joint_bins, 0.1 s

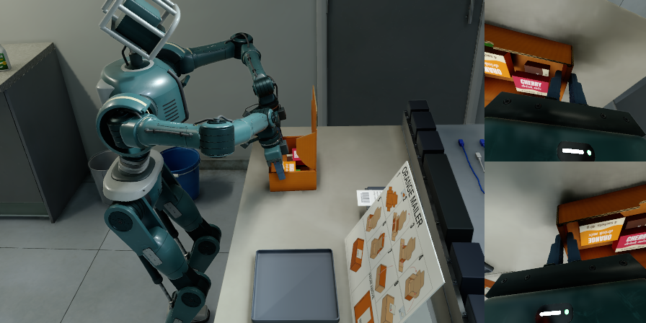R joints 98 27 -110 105 -100 69 -104, 462 -73 65, 22 2 -98, -9 100 0, 9. L joints 89 43 -99 115 72 -78 79, 442 151 67, 22 1 -98, -7 100 -1, 16. Torso joints 411. Base. Camera 597 -1465 1001, -15 83 -53, 99 13 -9

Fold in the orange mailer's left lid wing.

128 128 128 128 128 128 128 14 131 131 132 125 136 126 119 37 128 128 128 128
